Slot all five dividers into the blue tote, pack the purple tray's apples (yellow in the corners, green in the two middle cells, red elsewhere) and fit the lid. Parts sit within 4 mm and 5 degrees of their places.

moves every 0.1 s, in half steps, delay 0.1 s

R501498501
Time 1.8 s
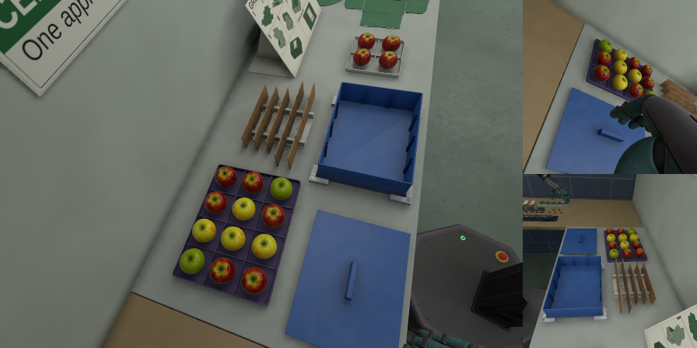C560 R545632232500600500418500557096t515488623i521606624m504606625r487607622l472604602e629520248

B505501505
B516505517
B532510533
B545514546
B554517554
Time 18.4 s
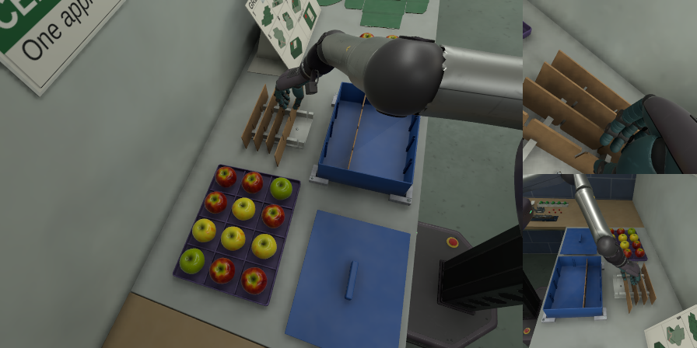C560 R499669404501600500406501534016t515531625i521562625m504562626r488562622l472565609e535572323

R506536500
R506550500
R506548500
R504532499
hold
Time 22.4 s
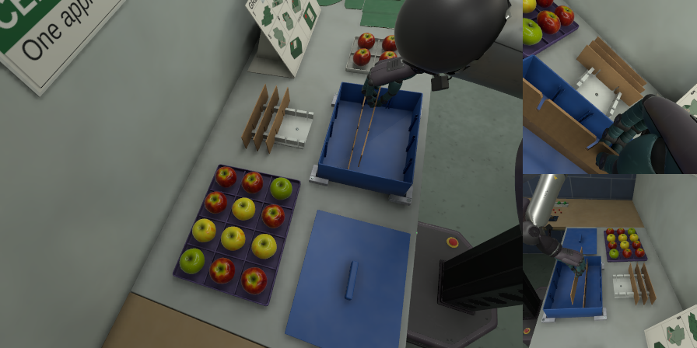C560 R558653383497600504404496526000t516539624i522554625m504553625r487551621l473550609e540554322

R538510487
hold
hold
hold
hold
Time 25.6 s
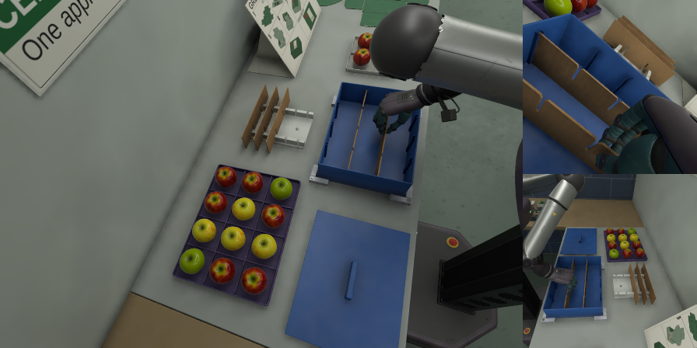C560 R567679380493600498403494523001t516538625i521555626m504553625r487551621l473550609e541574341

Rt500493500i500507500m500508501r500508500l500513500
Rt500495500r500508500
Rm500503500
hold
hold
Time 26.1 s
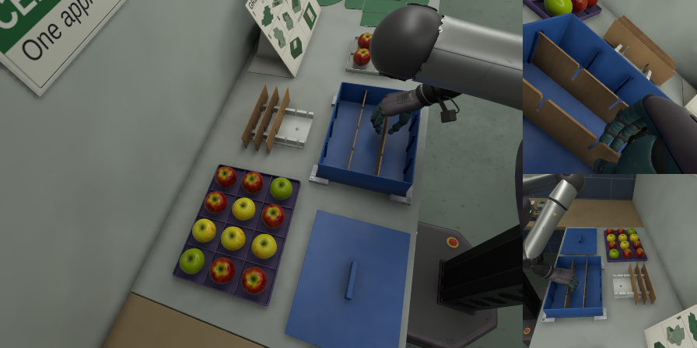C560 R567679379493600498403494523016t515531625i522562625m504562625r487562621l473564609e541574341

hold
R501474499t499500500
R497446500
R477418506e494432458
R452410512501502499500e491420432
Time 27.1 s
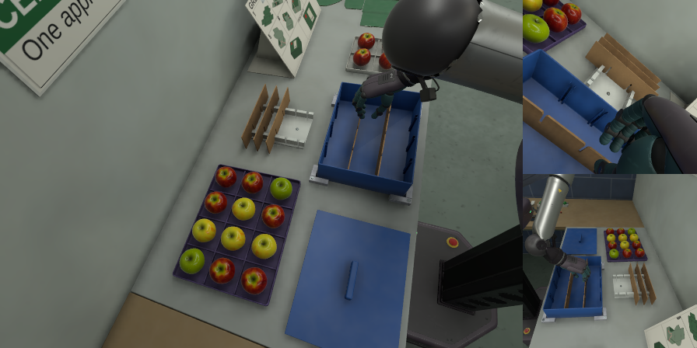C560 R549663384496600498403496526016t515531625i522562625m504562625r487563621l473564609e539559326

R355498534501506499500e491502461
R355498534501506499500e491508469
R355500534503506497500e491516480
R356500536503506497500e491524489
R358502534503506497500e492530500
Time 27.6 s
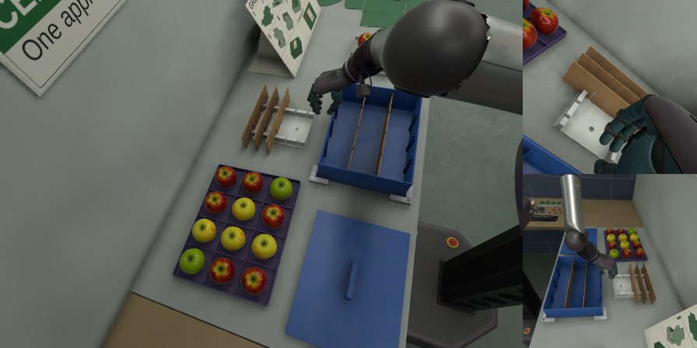C560 R517663392499600499405499530016t515531625i522562625m504562625r487563621l473564609e537560317

R359506536e492540509
R366512534501506499500e490550516
R396524527501504499500
R430534518501504499500
R466530509
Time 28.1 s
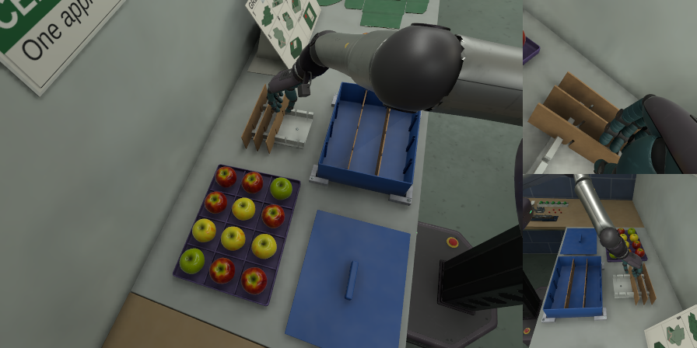C560 R489666398501600499406501533016t515531625i522562625m504562625r487563621l473564609e535569320

R487518504
hold
hold
hold
R506518500
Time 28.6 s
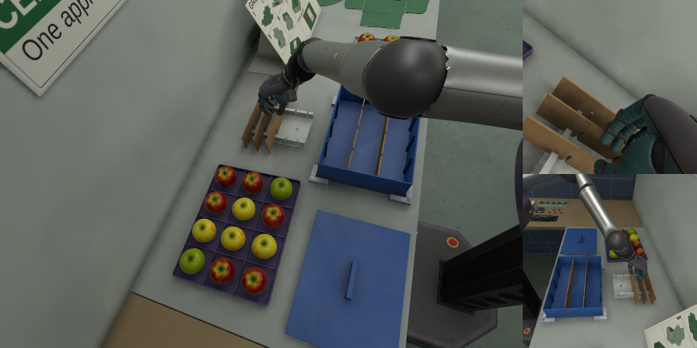C560 R486669399501600500406501534016t515531625i522562625m504562625r487563621l473564609e535571321

R506536500
R506550500
R506548500
R503532500500500500500
hold
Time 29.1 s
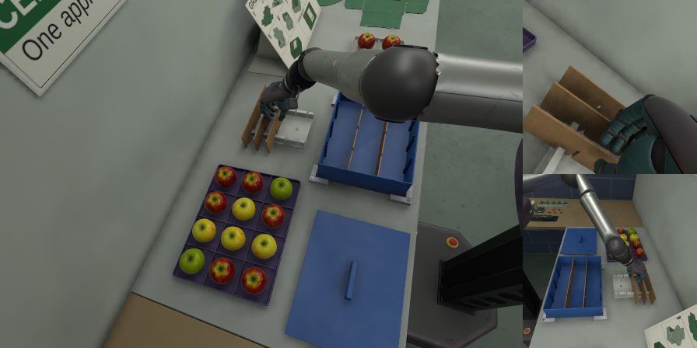C560 R487677399501600500406501534016t515531625i522562625m504562625r487563621l473564609e535575322

hold
Rt500506500i499495500m500497501r500496500l500495500
hold
Rt500506500i500495500m500496501r500496500l500495500
Rt500506500i500494500m500495500r500496500l500495500
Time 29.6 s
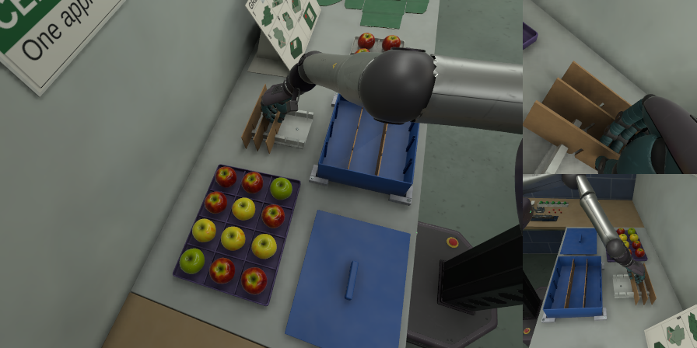C560 R487678399501600500406501534006t515537625i521558625m504557626r487559621l473560609e535577323

Rt500505500i500495500m500494500r500496500l500495500
Rt500501500i500494500m500495500r500496500l500495500
R503498500t500505498i500498499m500499499r500492500l500495500
Rt501510496i500497498m500499498l500496500
Ri500499498
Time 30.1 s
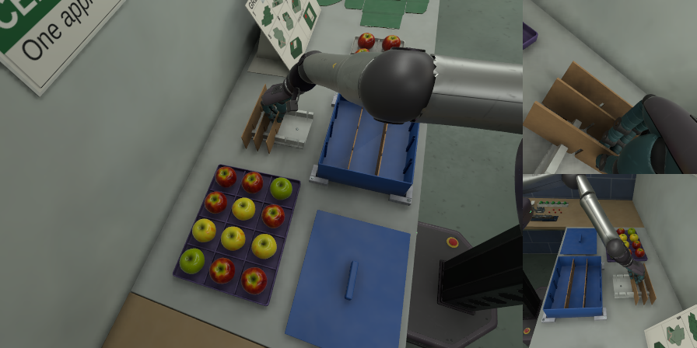C560 R487678399501600500406501534000t515538625i521553625m504553625r487552622l473552610e535577323

Rt501511497i500497499m500498499r501498499
hold
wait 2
R500478500
R499452501
R496416501500500500500m500498500
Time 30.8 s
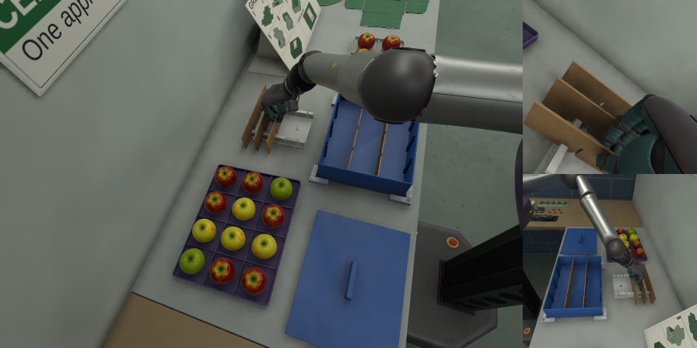C560 R487677399501600500406501534000t515538625i521553625m504553625r488552622l473552610e535575323

R497394500500496500500e505442483
R501394499500482500500e508444491
R511408494500466500500e511452506
R524428487500456503500e513458515
R535444481500450503500
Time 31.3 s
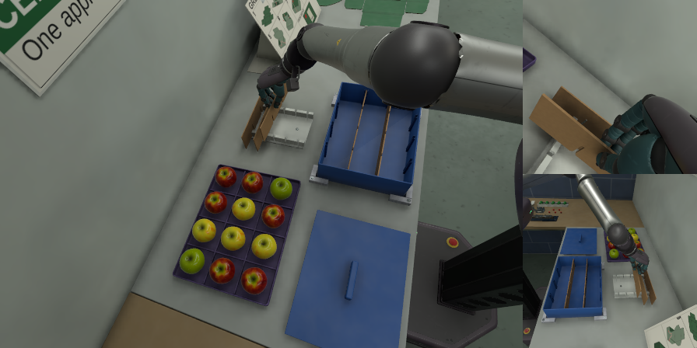C560 R486659399501600500403501526000t515539625i521554626m504553626r488551622l473551609e536565321

R549460470500450503500
R559472465500450503500
R572486458499450501500
R577494455499450501500
R581500451499448501500
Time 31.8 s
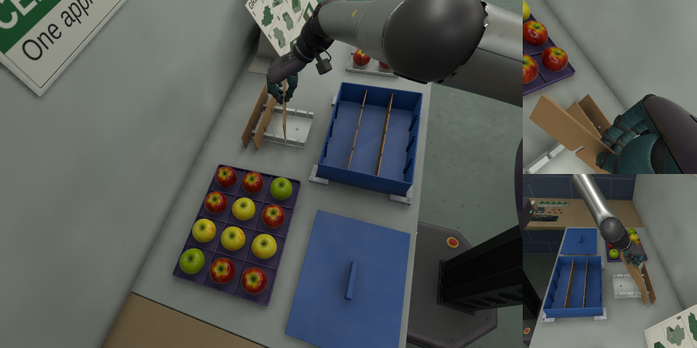C560 R496651393499600501400499491000t515539625i521554626m504553626r488551622l473551609e539558323

R584502448499448501500
R586504447499448501500
R587504448500450503500
R586504449499450501500e501496501
R586504449499450501500e500500500
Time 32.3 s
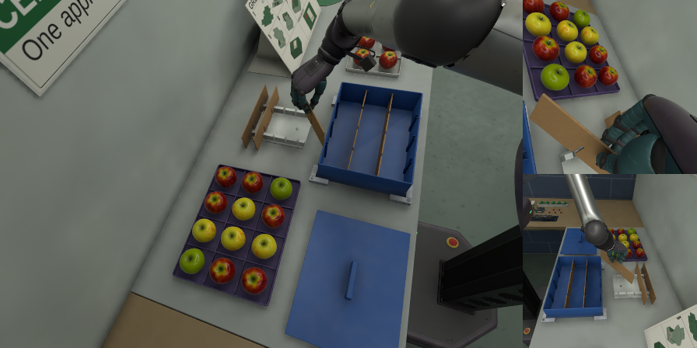C560 R513651383497600500410498456000t515539625i521554626m504553626r488551622l473551609e541553324

R586504449500450500500
R587506448500450500500
R587504448501448501500
R586504449499448501500
R586504449499448501500
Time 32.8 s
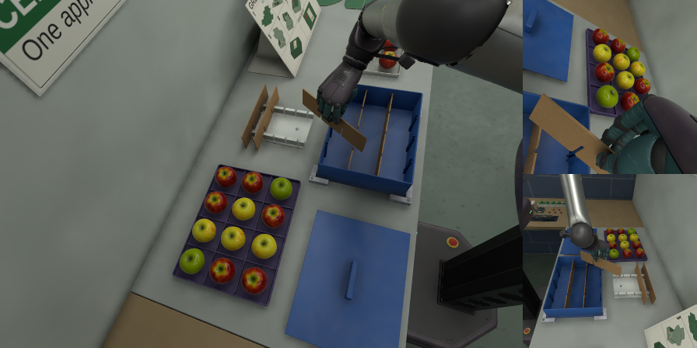C560 R530652372496600499431497428000t515539625i521554626m504553626r488551622l473551609e541552323

R586504449499450501500
R584506451500450500500e494506483
R580506452500452500500e493506479
R563510461500458500500e491512483
R546510473499468501500e493512490
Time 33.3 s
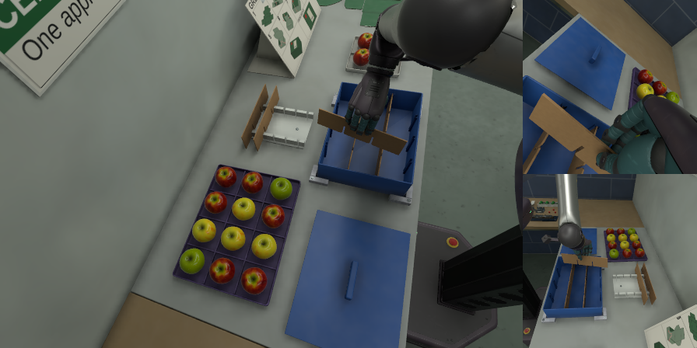C560 R548654361495600498464496407000t515539625i521554626m504553626r488551622l473551609e540553320

R525510486499480501500e496510496
hold
hold
hold
R503498500
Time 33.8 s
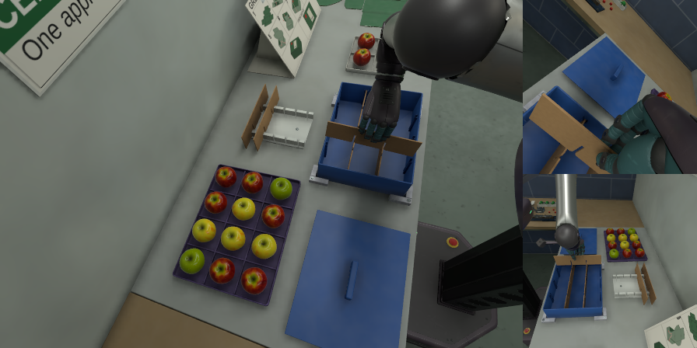C560 R553655358495600497475496403000t515539625i521554626m504553626r488551622l473551609e540554320

hold
R504502501
R507510501499496499500t499509497i499495498m500498499
R507516501
R506518500
R506516500
R506512497
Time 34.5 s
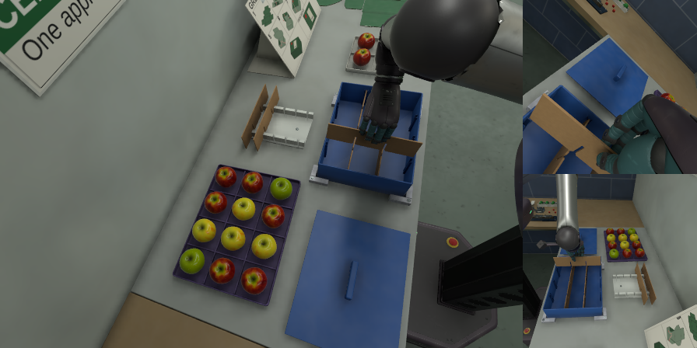C560 R553657359496600496477495403000t515539625i521554626m504553626r488551622l473551609e539556321

R507512498
R504512499
R503514500500500497500
R499518501
R499520501499500496500
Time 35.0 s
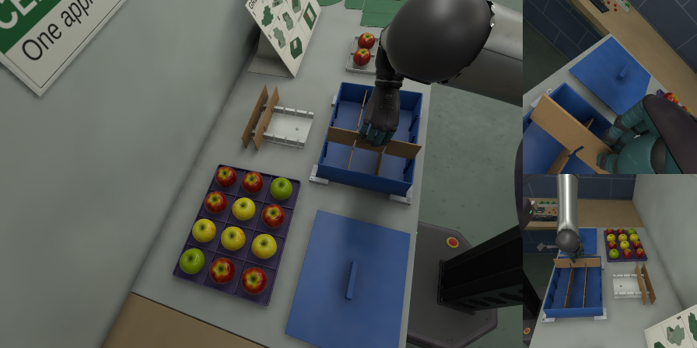C560 R554660358497600496477495403000t515539625i521554626m504553626r488551622l473551609e538558322

R499522501499500496500
R499520501499500496500
hold
hold
hold
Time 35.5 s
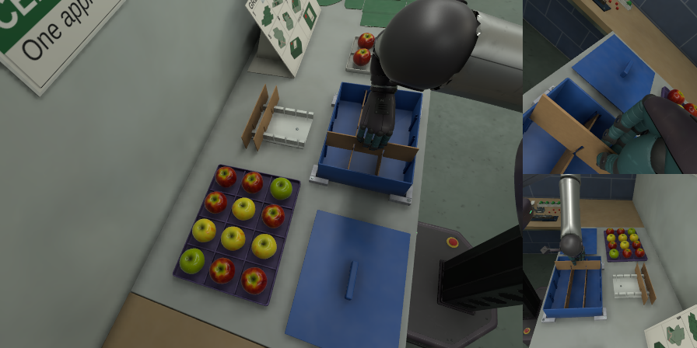C560 R553664359499600495477495403000t515539625i521554626m504553626r488551622l473551609e538561323

hold
R503522500
R503544500
R503562500
R503564500
R501554499
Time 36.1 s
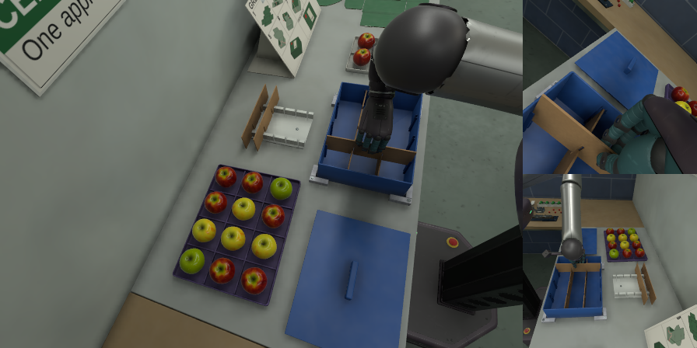C560 R553671359500600495477495403000t515539625i521554626m504553626r488551622l473551609e537567325

R503542500t500507498i500496499
R503526500t500502500i500499500m500499500r500499500
R503514500t500499500i500501500m500501500r500501500l500501500
Rt500497500i500503500m500503500r500503500l500504500
R501500501t500495500i500506500m500505500r500506500l500505500
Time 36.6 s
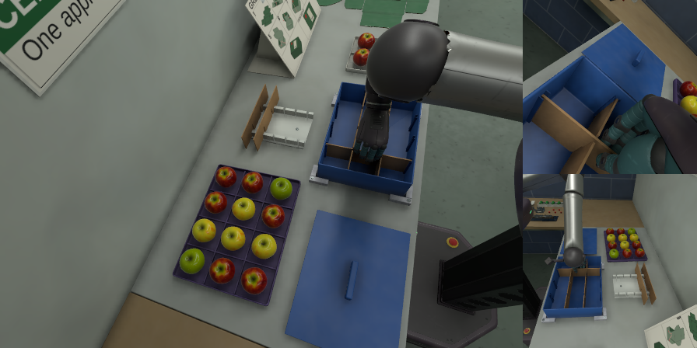C560 R553678359499600495477495403001t515538625i521555626m504553626r488552622l473551609e537571327

Rt500492499i500509499m500509499r500511500l500509500
Rt500494499i500505499r500508500
Rt500497499i500502500m500504500r500505500l500506500
R501498499l500505500
Rt500501500
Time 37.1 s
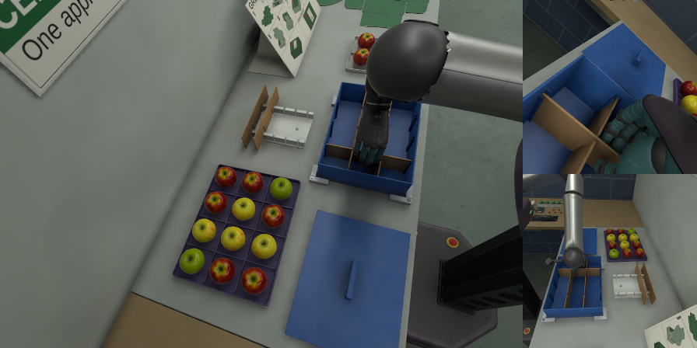C560 R553678359499600495477495403016t515531624i521562625m504562625r488562622l473561609e537571327

hold
R503486500e498496493
R503464500e498484484
R499442501500506500500e503464483
R493428504500518500500
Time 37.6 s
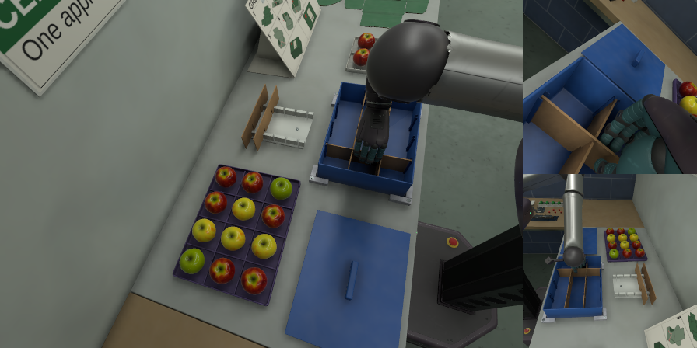C560 R553676359499600495477495403015t515532624i521562626m504562625r488562622l473565609e536570326

R480432512500530500500
R465442522501540499500
R450460532501546499500
R435476540501548499500
R426488545500548500500
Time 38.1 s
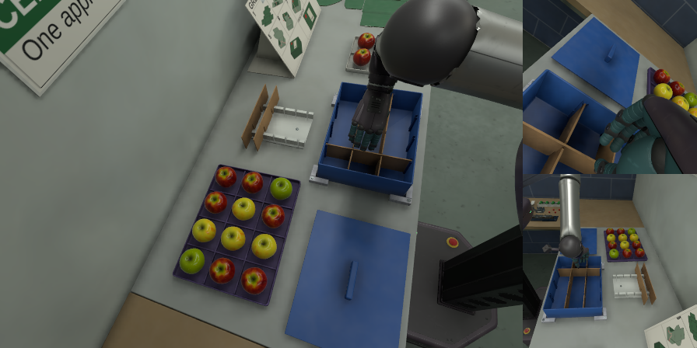C560 R547664362499600496455496411015t515532624i521562626m504562625r488562622l473565609e539559325

R420496548500548500500
R416498549501548499500
R413498549501550499500e499506504
R414498551501550499500
R414500551503550500500
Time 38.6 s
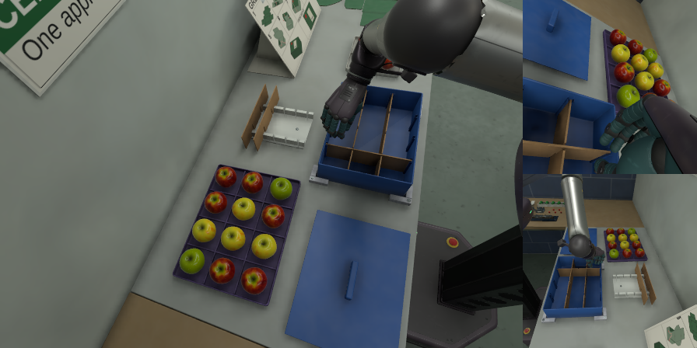C560 R531663371500600497430497429015t515532624i521562626m504562625r488562622l473565609e539559327

R414500551503548500500
R414500551503548500500
R414500551501548501500
R416500549501548501500
R414500551503548500500
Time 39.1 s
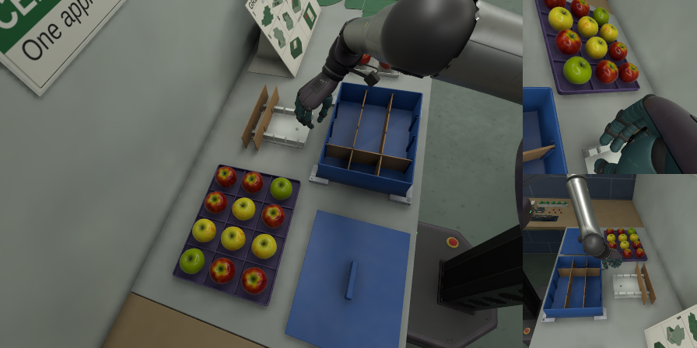C560 R512663383500600498408499460015t515532624i521562626m504562625r488562622l473565609e539561328

R414500551501548499500e493522493
R414500551501548499500e491528492
R416500549501550499500
R416500549503550500500
R417502548503548500500
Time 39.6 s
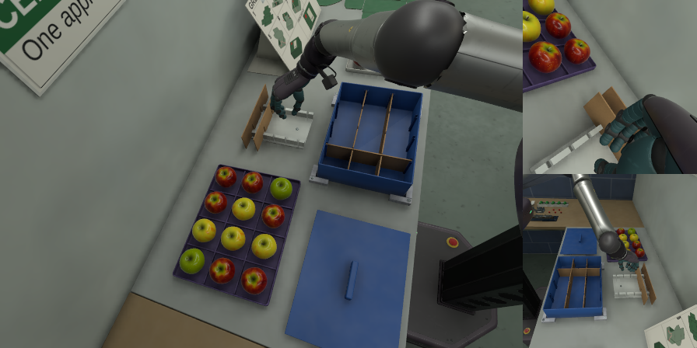C560 R494663393500600498400500494015t515532624i521562626m504562625r488562622l473565609e538566327

R421508546503548500500
R430516541504546499500
R445524533504544499500
R466530520503534500500
R482526510503524500500
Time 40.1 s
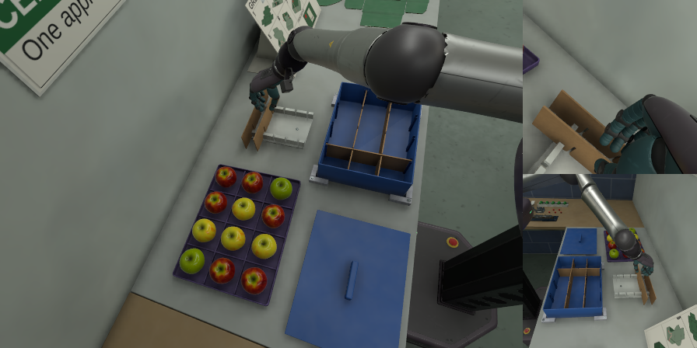C560 R479666402501600499404501527015t515532624i521562626m504562625r488562622l473565609e536573326

hold
R499506501
hold
hold
hold
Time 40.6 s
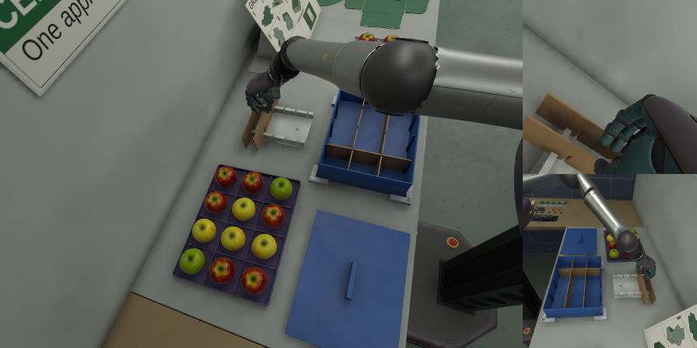C560 R477669403501600500406501534015t515532624i521562626m504562625r488562622l473565609e536575326

R506518500
R507536498
R507550498
R504546499
R504532499
hold
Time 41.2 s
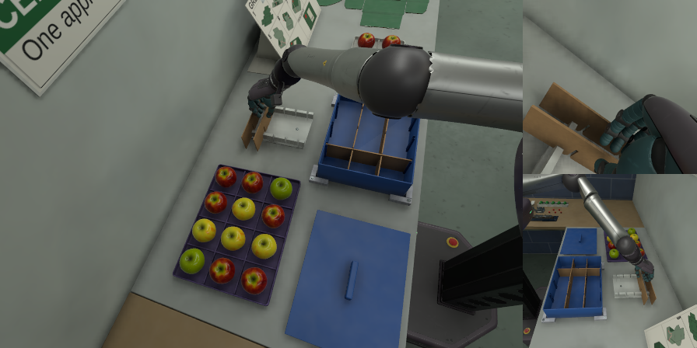C560 R478676403501600500406501534015t515532624i521562626m504562625r488562622l473565609e536579327

hold
Rt500505500i500494500m500496500r500495500l499495500
hold
Rt500505500i500494500m500495500r500494500l500495500
Rt500504500i500494500m500495500r500494500l500494500
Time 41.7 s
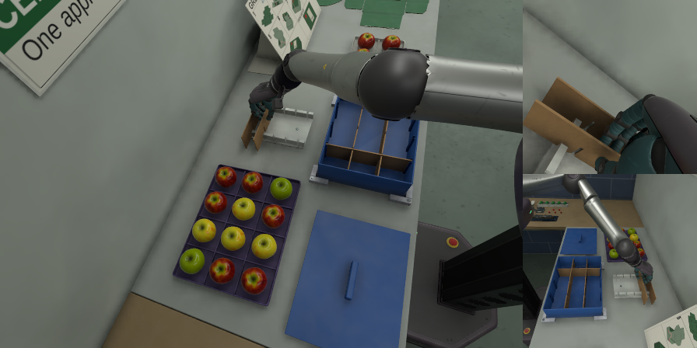C560 R478678402501600500406501534006t515536624i521557626m504557625r488558622l472560609e536580327

Rt500504500i500494500m500495500r500494500l500494500
Rt500504500m500495500l500495500
Rt500503499i500497499m500500499r500494500l500494500
Rt501508497i500496498m500500499r500498499
Ri500497498r500498499
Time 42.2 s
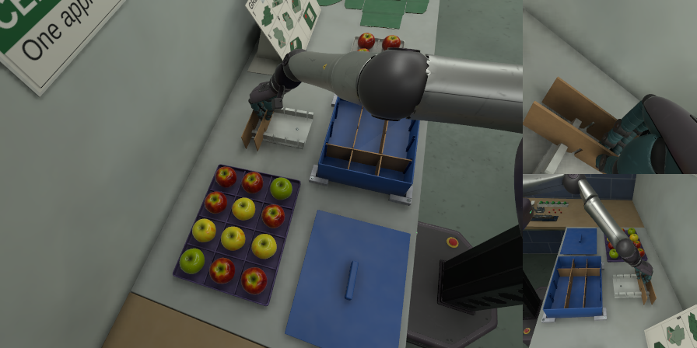C560 R478678402501600500406501534000t515537625i521552626m504553626r487552623l472553610e536580327

Ri500499499r500498499
Rr500499500
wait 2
R500478500
R499452501
R496416501499498501500
R497394500499496501500i500500499r500498499e501446484
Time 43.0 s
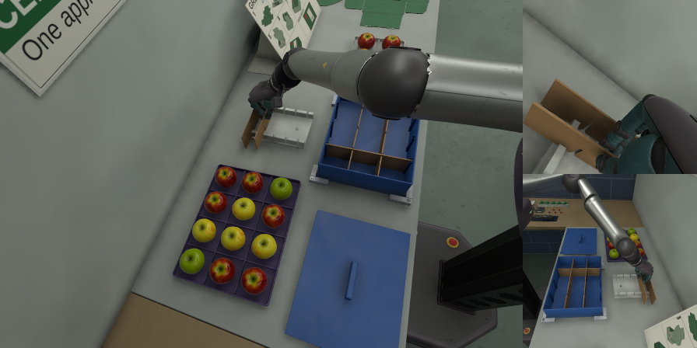C560 R477674403501600500406501534000t515537625i521550626m504553625r487551622l472550610e536577326

R506390500499482501500
R517402500500468500500
R534424500500456500500
R551442499501450501500
R571462496500448503500
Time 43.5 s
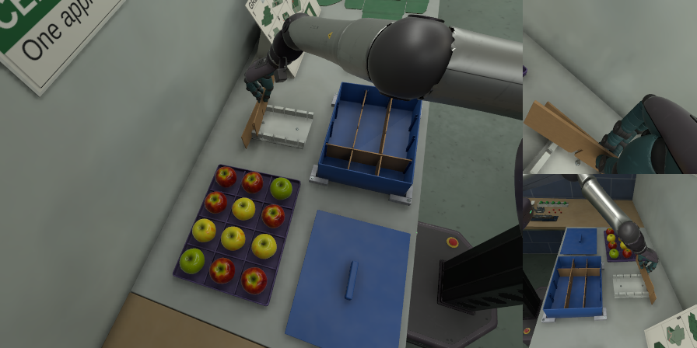C560 R480655403501600500401501517000t515537625i521550626m504553625r487550622l472550610e538565328

R585476493500448503500
R599488490499450501500
R606496489499450501500
R610502487499450501500
R612504489499450501500
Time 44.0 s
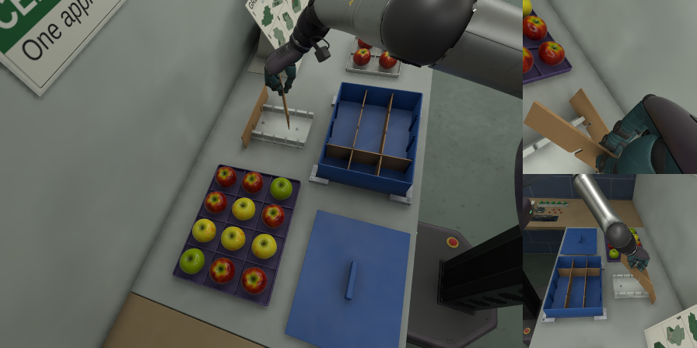C560 R495651401499600501401499484000t515537625i521550626m504553625r487550622l472550610e541560333

R612504489499450501500
R613504490499450501500
R613504490499448501500e515506534
R613504490499448501500
R613504490499448501500
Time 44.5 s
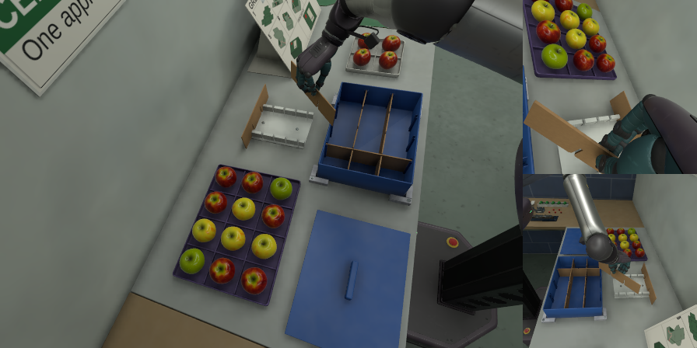C560 R518651399497600500413498450000t515537625i521550626m504553625r487550622l472550610e545558340

R612504489501450501500
R613504490501450501500
R612504489500450500500
R613504490500450500500
R610504490499450501500
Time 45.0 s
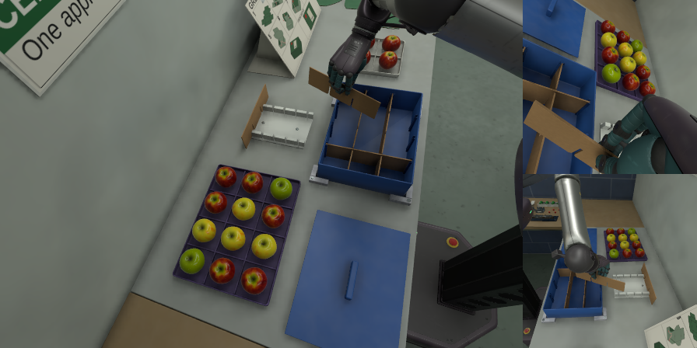C560 R543652397496600499439497421000t515537625i521551626m504553625r487550622l472550610e548559347

R610504490499450501500
R605506490499450501500e519498527
R585510490500458500500e517494522
R559512494500468500500t500509497r501498499e512498517
R534510497500480500500
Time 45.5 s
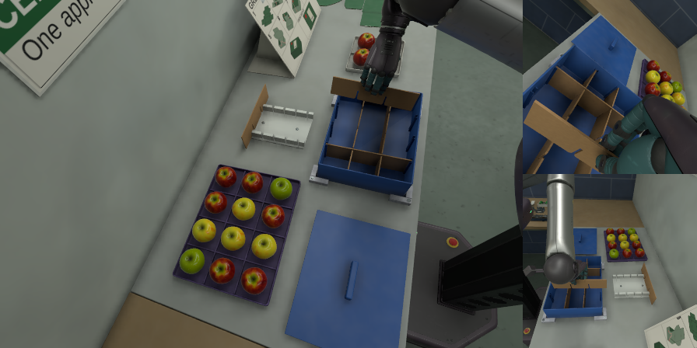C560 R563654395495600497469496405000t515537625i521551626m504553625r487550622l472550610e551559352

hold
hold
R503498497
hold
hold
R501508496506506497500
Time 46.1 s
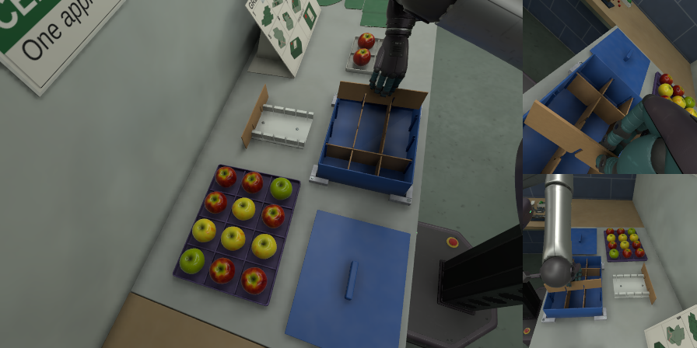C560 R566655395495600497475496403000t515537624i521551626m504553625r487550622l472550610e551560352

R503516494507512496500
R503520494508512497500
R504518496
R506514497
R506512497
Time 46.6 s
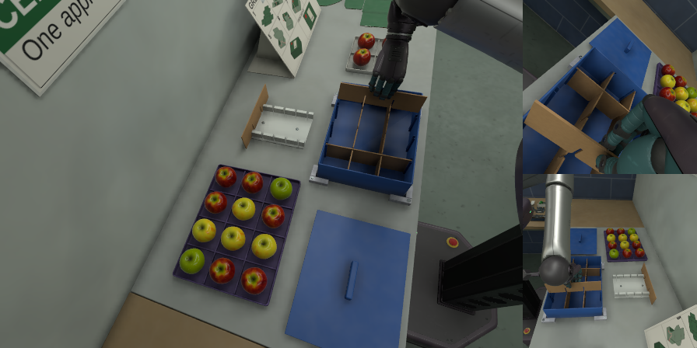C560 R566658395497600501470500405000t515537624i521551626m504553625r487550622l472550610e550561351

R504510499
R501512499499500499500
R500516500499500496500
R499520499
R499522499499500496500
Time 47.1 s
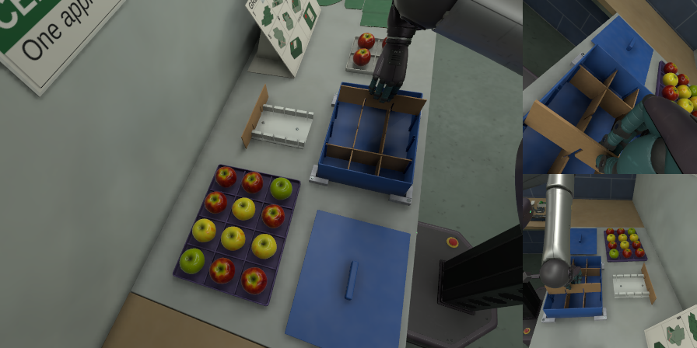C560 R567661395498600501470500405000t515537624i521551626m504553625r487550622l472550610e550562352

R499520499499500496500
R500514500
R500508500
hold
hold
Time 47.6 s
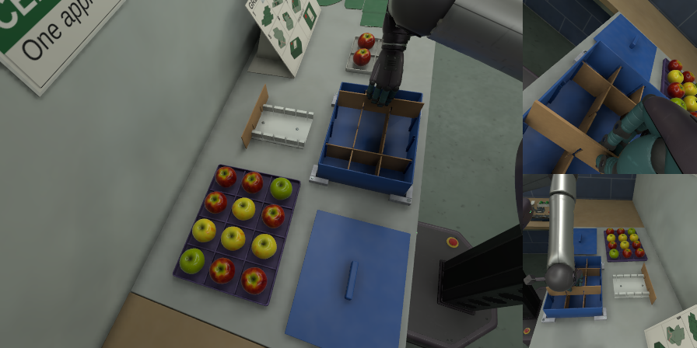C560 R566664395501600500470500405000t515537624i521551626m504553625r487550622l472550610e549565353

hold
R501520499
R501542499
R501562499
R501564499
R501556499
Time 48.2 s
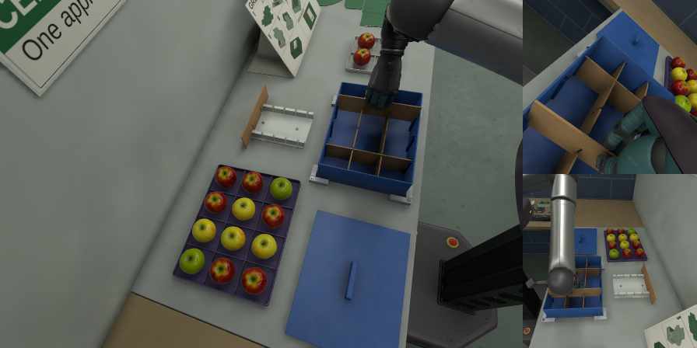C560 R566670395501600500470500405000t515537624i521551626m504553625r487550622l472550610e549569354

R501542499t500507498i500501500r500499500
R501528499t500502499i500499500
Rt500499500i500501500m500501500r500501500l500501500
Rt500497500i500505501m500504500r500504500l500504500
R503498500t500495500i500506501m500506500l500505500
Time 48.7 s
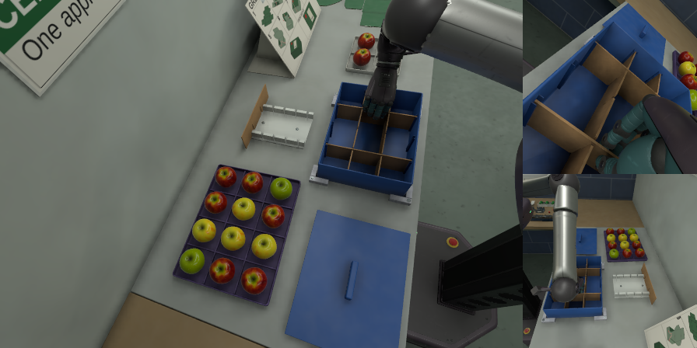C560 R566678395500600500470500405001t515536624i521551626m504553625r487551622l472550610e550575356

Rt500492500i500514500m500507501r501508499l500515500
R503498500t500496500i500516500m500505501r500508499l500512500
Rt501500500i500509499r500508500l500507500
Rt500502500i500501499m500502500l500502500
Rt500502500
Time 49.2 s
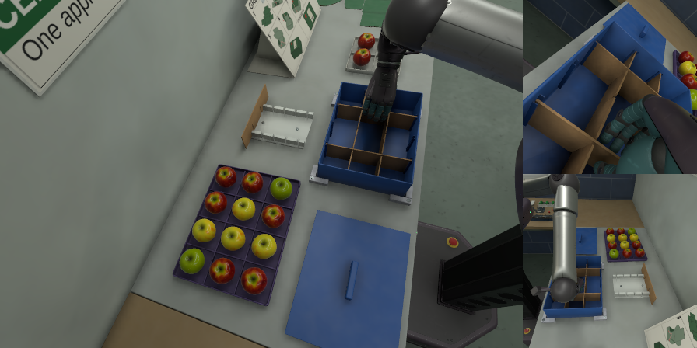C560 R566678395500600500470500405018t515530625i521565626m504561625r488562621l472564610e550575356

hold
hold
R501474499
R500450497500502500500
R492426500500514500500
R477420500500526500500
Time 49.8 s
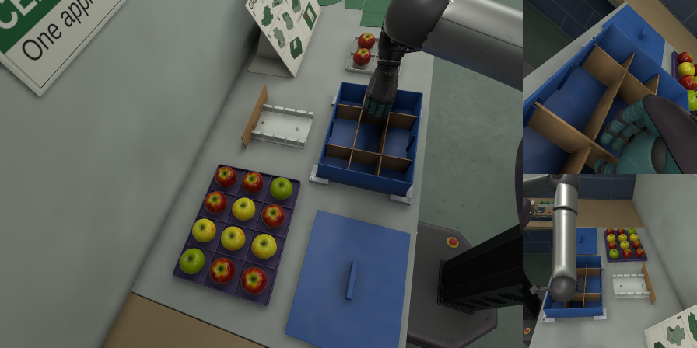C560 R566674395500600500469500405016t515531625i521563625m504562625r488563622l472565610e550570355

R455432503500538500500
R432450507500546500500
R410472510500550500500
R394486511500550500500
R384494513501550501500
